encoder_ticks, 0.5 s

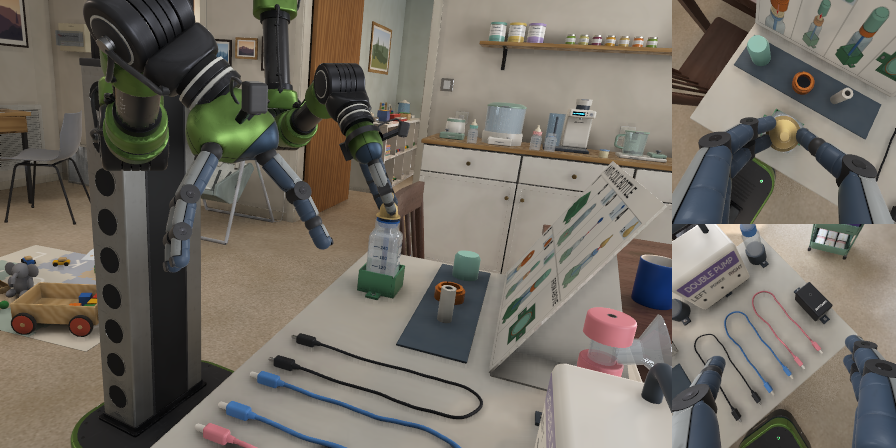R joints 39 14 109 44 -97 86, 549 -493 218, 43 -25 -87, -50 -87 0, 126, tips 0 -75 146, 12 74 147, -12 74 147. L joints -38 6 110 -5 -71 148, 517 -39 167, 38 23 -90, 50 -87 -1, 22, tips 0 21 145, 12 -17 147, -12 -20 147. Torso joints 657. Camera 805 -854 369, -41 87 -28, 89 45 7
2497,2203,3286,2554,940,3022,126,0,-75,146,12,74,147,-12,74,147,1612,2118,3305,1992,1246,3731,22,0,21,145,12,-17,147,-12,-20,147,657

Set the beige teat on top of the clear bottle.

2497,2203,3286,2554,940,3021,126,0,-75,146,12,74,147,-12,74,147,1610,2117,3296,1983,1255,3742,8,0,20,145,12,-15,146,-12,-18,146,657
